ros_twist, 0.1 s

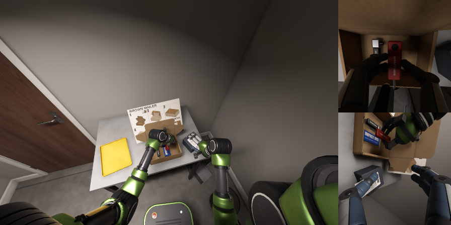R 458 -183 246, 70 44 -56, 47 30 83, 72, tips 0 -45 146, 12 44 146, -12 44 146. L 526 -29 111, 20 7 -98, 10 -99 -5, 25, tips 0 21 145, 12 -21 146, -12 -20 146. Base. Camera 111 -8 941, 66 -6 -75, -10 -100 0

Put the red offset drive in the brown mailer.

right_twist: {linear: {x: 0.000, y: 0.000, z: 0.000}, angular: {x: 0.00, y: 0.00, z: 0.00}}
right_gripper: {position: 0.072}
right_thumb: {thumb_x: 0.000, thumb_y: 0.000, thumb_z: 0.000}
right_index: {index_x: 0.000, index_y: 0.000, index_z: 0.000}
right_middle: {middle_x: 0.000, middle_y: 0.000, middle_z: 0.000}
left_twist: {linear: {x: 0.005, y: -0.002, z: -0.066}, angular: {x: 0.00, y: 0.00, z: 0.00}}
left_gripper: {position: 0.010}
left_thumb: {thumb_x: 0.000, thumb_y: 0.000, thumb_z: 0.000}
left_index: {index_x: 0.000, index_y: 0.000, index_z: 0.000}
left_middle: {middle_x: 0.000, middle_y: 0.000, middle_z: 0.000}
cmd_vel: {linear: {x: 0.000, y: 0.000}, angular: {z: 0.00}}
